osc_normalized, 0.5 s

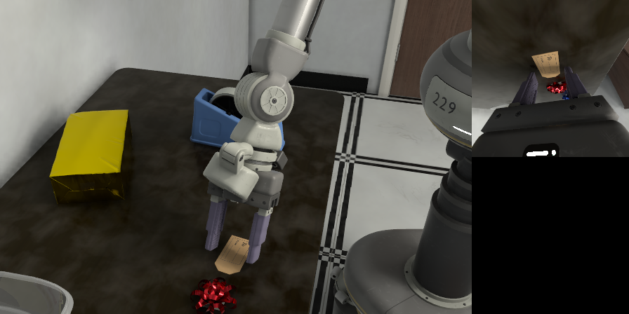R 677 53 23, 40 29 -87, -59 81 0, 55. Camera 943 518 576, -41 -70 -59, -86 51 0

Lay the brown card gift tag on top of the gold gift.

[0.000, 0.000, -0.024, 0.000, 0.000, 0.000, -0.17]
